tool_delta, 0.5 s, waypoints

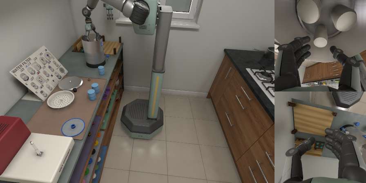R -272 501 1758, 0 100 1, 17 1 -98, 25, tips 0 -23 145, 23 21 147, 0 21 146, -23 20 146. L -394 610 1421, 15 97 -22, 81 1 58, 51, tips 0 35 145, 23 -34 147, 0 -34 147, -23 -34 146. Base. Camera 1723, 2 66 75, 100 -3 0

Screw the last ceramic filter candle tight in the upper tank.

R499500500500500500499t500500500i500500500m500500500r500500500 L509501529500500500501t500500500i500499500m500499500r500499500 B500500500
